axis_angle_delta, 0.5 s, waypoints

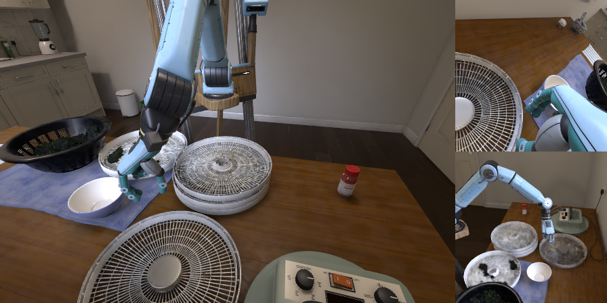R 715 -513 159, 5 14 -99, -40 -91 -15, 43, tips 15 19 124, 23 77 125, 6 77 125, -10 40 66, -21 39 59. Camera 1125 -535 500, -73 42 -54, 51 86 -2

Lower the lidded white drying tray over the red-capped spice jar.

position: 0.1 -12.4 -5.0; rotation: 0.06 -0.05 -1.00 19.2; gripper: 2.2; thumb: 0.1 1.1 -0.2; index: 0.0 -0.7 0.0; middle: 0.0 -0.6 -0.1; ring: 0.0 0.0 0.0; little: 0.0 0.0 -0.1
